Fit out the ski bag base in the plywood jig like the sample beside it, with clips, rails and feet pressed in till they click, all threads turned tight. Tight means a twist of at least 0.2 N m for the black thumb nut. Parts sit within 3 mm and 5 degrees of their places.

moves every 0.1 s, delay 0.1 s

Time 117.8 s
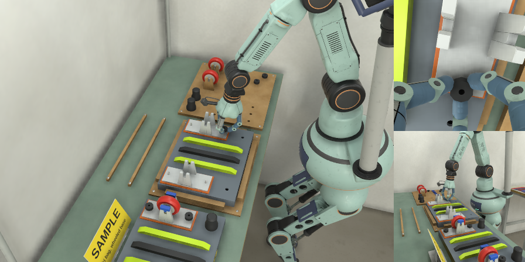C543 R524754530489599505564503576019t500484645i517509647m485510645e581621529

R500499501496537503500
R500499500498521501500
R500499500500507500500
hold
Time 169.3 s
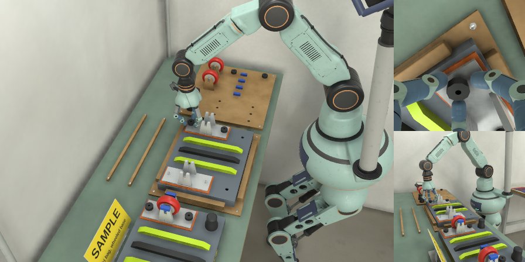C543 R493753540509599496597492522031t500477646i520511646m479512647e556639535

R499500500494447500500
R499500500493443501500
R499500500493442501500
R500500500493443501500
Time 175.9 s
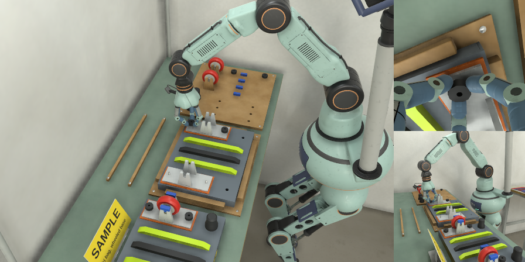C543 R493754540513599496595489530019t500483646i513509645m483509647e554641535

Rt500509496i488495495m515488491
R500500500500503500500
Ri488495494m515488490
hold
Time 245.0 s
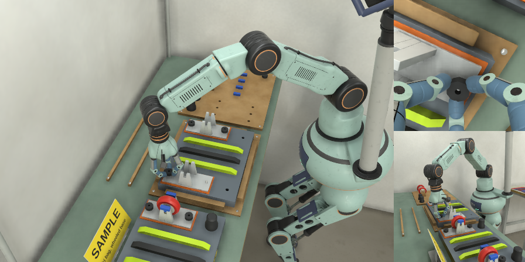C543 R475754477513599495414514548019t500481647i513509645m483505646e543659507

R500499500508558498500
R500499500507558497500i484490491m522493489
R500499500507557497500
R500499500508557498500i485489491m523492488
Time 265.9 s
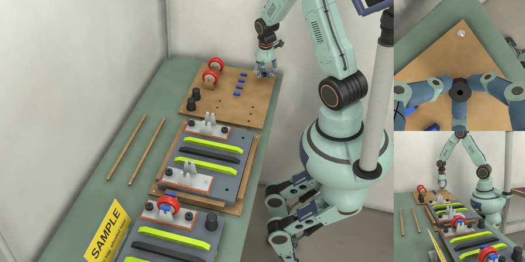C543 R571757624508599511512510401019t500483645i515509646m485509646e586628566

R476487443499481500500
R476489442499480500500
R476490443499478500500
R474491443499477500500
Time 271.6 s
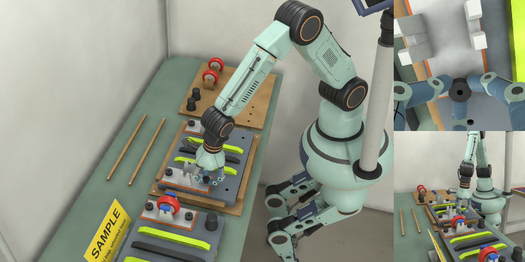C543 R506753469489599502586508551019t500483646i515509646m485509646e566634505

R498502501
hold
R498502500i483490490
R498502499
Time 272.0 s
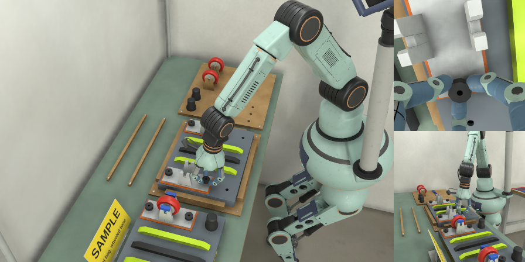C543 R506754469490599502586508551019t500483646i515509645m484509646e566634505

R499501499
R500501499
R500502500
hold
R500501501
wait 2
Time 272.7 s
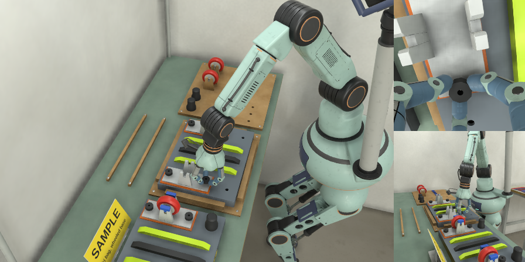C543 R506754469489599502586508551019t500483646i515509646m485509646e566634505

R500502501499517500500
R500502501497535500500
R500501501495547501500
R500501502494555501500i480493490m519488488
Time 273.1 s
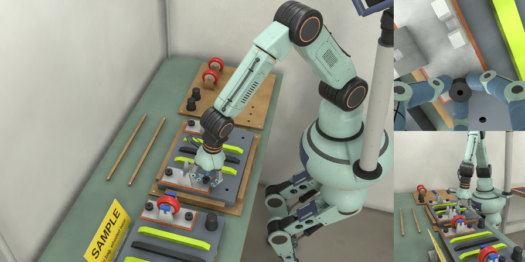C543 R506754469490599502598509519019t500483645i516507645m486511645e566634505

R500502502494558501500
R500502501494559501500
R501501501494559501500
R501501501494558501500
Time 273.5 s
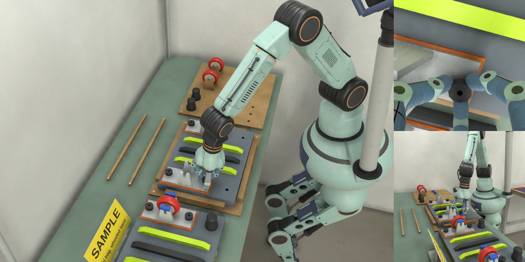C543 R506754469490599501577509437019t500483645i516508645m486510646e566634505

R501502501494558501500
R501502501494557502500i481494491m519487488
R501501501494558502500
R501501500494558501500i481494491m519486487
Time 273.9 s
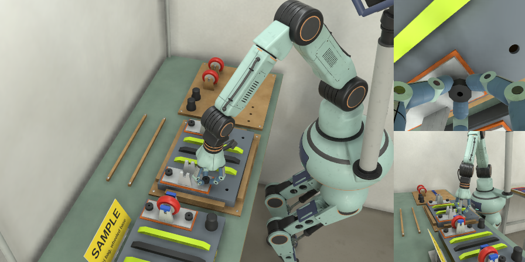C543 R506754469489599501501501400019t500484645i515508645m485510646e566634505

R501502500494558501500
R500501500494557502500
R500501500494558502500
R500501500493559501500m521486486
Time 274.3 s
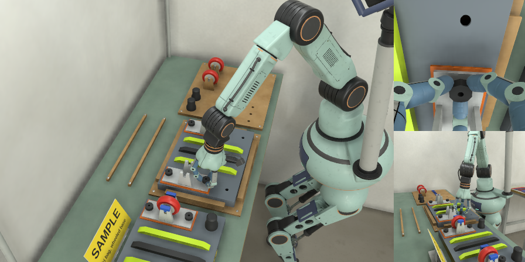C543 R507754469489599502424493435019t500484645i515509645m484510646e566634505

R500501500493558501500
R500501500494558502500
R500501499495558502500t500511495i480493490
R499501500494558501500
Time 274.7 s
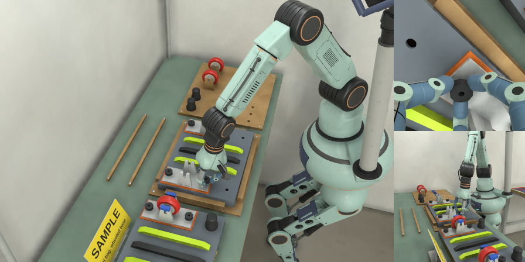C543 R507754469489599502402489518019t500485645i515510646m485511646e566634505

R499501500494557501500
R499501500494558502500
R499501500494558502500
R499501501494558502500
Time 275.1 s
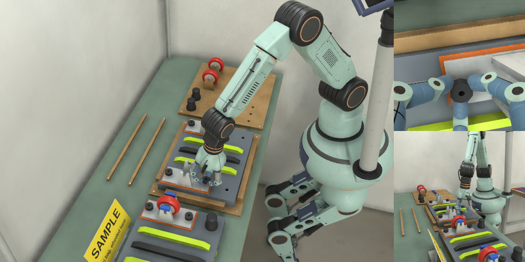C543 R507754468490599502451493587019t500484645i516510646m485510646e566634505

R499501501494559501500
R499501501494557501500i479494489m519486487
R499501501495549501500
R500501501497538501500
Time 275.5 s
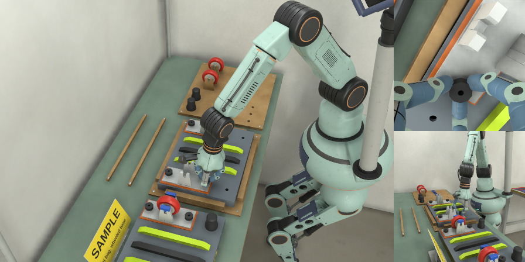C543 R506754468490599502533502595019t500483645i515510646m485509646e566634505

R500501501498521501500
R500501500499507501500
R500501500i482491490m521491487
hold
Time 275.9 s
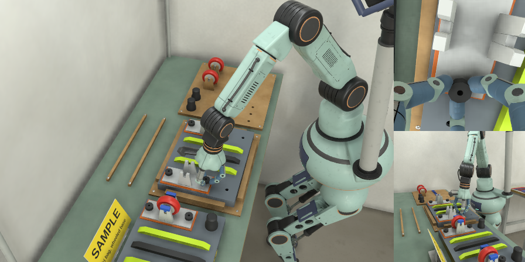C543 R506754469489599502557505582019t500483646i514511646m484506645e566634505

Rt500509496i486493493m517494491
Rt500503499i495498498m506497498
Rt500499500i501501500m499500500
Rt500497500i502502500m497501500
Rt500497500i503502500m497501500
Rm498501500
Rt500498500
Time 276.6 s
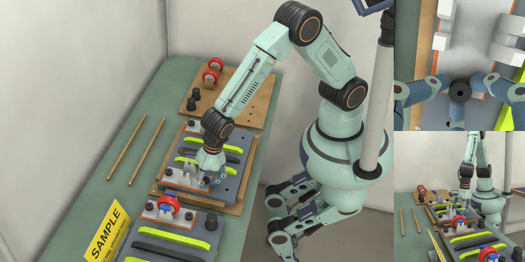C543 R506754469489599502557505582026t500479646i517513646m480508645e566634505

R500500500t500498500i502500500m499502501
R500500500501497500500t500498500i502499500m499503501
R500500500502483500500i502499501
R500500500504467499500t500499500i502499500
R501500500506454499500m500501500
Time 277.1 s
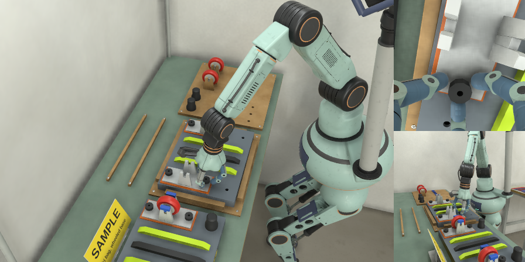C543 R506754469489599502547503588030t500477646i519513646m479511646e566634505

R501500500507447500500t500499501
R500500500507443500500i501500500
R500499500508443499500
R500499501508442499500
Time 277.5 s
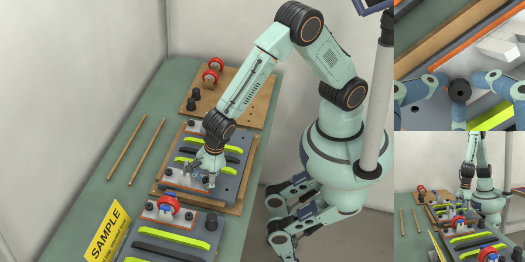C543 R506754469487599503474494596032t500476647i521512646m480511646e566634504

R500500501508443498500
R500500500508442498500
R500500499508442498500
R500500500507443498500
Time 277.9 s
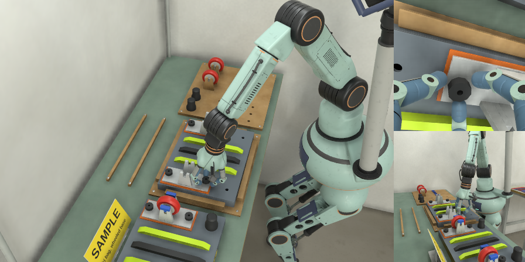C543 R506754469486599504410486541032t500476647i521512646m480511646e567634504

R500500500508443497500
R500500500508444497500
R500500500508443498500
R500500500508442498500
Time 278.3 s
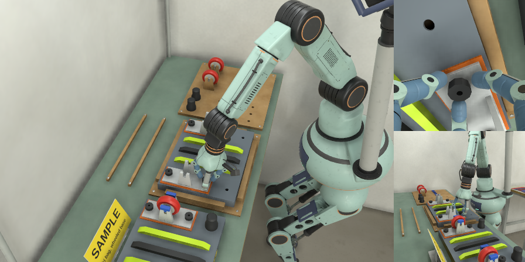C543 R506754469487599503410489457032t500476647i521512646m480511646e567634504

R500500500508443497500
R500500500508444497500
R500500500507443498500
R500500500507443498500
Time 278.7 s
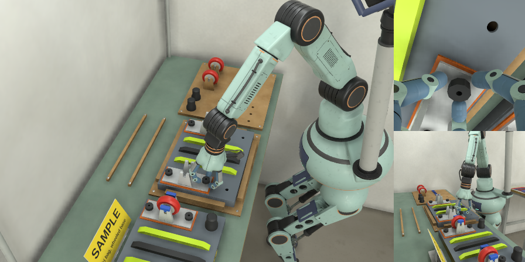C543 R506754469487599504475500403032t500476647i521512646m480511646e567634504

R500500500508443498500
R500500500508442498500
R500500500508442498500
R500500500508443498500
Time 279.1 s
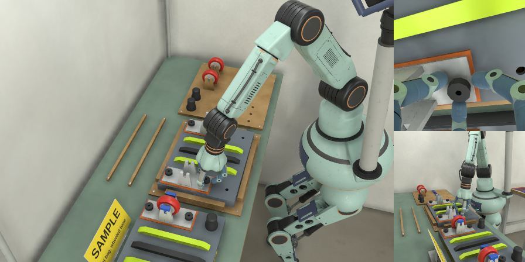C543 R506754469487599503558510419032t500476647i521512646m480511646e567634505

R500500500508443498500
R500500500508444498500
R500499500508444498500
R500499500506452498500
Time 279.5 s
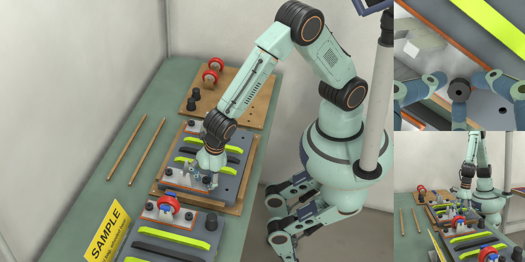C543 R506754469487599504599514492032t500476647i521512646m480511646e567634504

R500500500505464498500
R500500500503480499500
R500500500
R500500500500499500500
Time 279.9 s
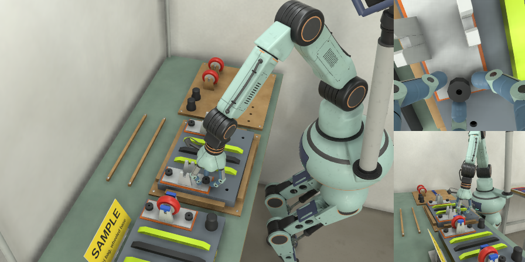C543 R506754469487599504588510546032t500476647i521512646m480511646e567634504

hold
hold
Rt500506499i496498500m504498500
hold
Rt500505500m504498500
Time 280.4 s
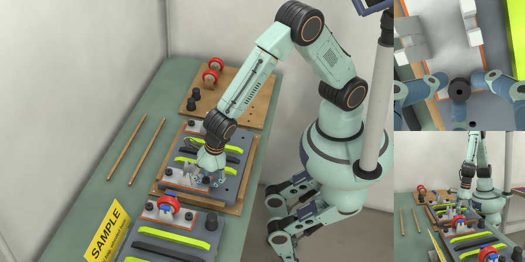C543 R506754469487599504588510547027t500479646i519511646m481511646e567634504

Rt500504500i496498500m504498500
Rt500499500i496498500m500501500
Rt500503498i496497498m505497498
Rt500510495i489493493m512493493
Rt500512495i487492492m515491492
R500500500500503500500m513492493
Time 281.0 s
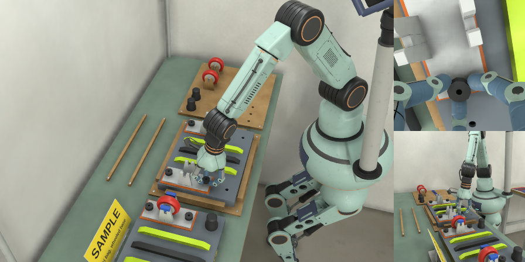C543 R506754469487599504588510547021t500482646i516509646m484509646e567634504

R500500500498517501500
R500500500495532502500
R500499500494545502500t500511495i487492493m513491493
R499499500493552502500
